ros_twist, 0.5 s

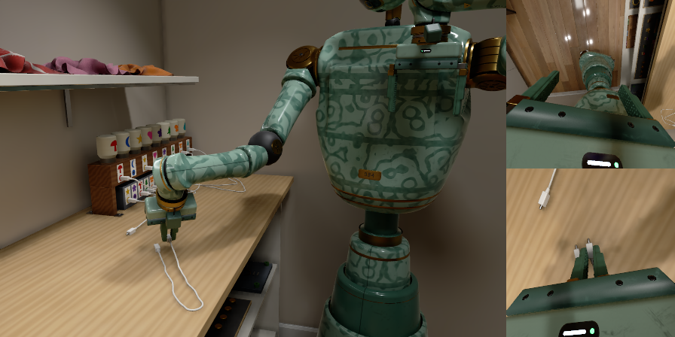R 505 -375 36, -28 -41 -87, -83 56 0, 11. L 295 141 358, 0 0 -100, 0 -100 0, 110. Base. Camera 1132 300 412, -81 -55 -22, -56 83 0

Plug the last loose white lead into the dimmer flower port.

right_twist: {linear: {x: -0.120, y: -0.139, z: 0.062}, angular: {x: -0.02, y: 0.01, z: 0.45}}
right_gripper: {position: 0.000}
left_twist: {linear: {x: 0.000, y: 0.000, z: 0.000}, angular: {x: 0.00, y: 0.00, z: 0.00}}
left_gripper: {position: 0.110}
cmd_vel: {linear: {x: 0.000, y: 0.000}, angular: {z: 0.000}}
